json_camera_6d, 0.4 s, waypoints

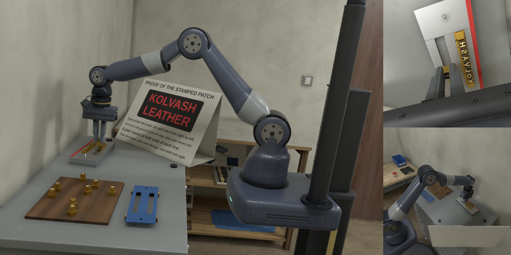R -328 41 1216, -11 97 23, -99 -12 2, 11. Base. Camera 1379, 11 -97 -23
{"arm": {"position": [-0.328, 0.041, 1.216], "rotation": [-0.052, 0.229, -0.972, -0.992, -0.121, 0.025], "gripper": 0.011}, "base": [0.000, 0.000, 0.000]}

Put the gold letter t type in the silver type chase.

{"arm": {"position": [-0.329, 0.042, 1.219], "rotation": [-0.068, 0.224, -0.972, -0.991, -0.124, 0.041], "gripper": 0.007}, "base": [0.000, 0.000, 0.000]}
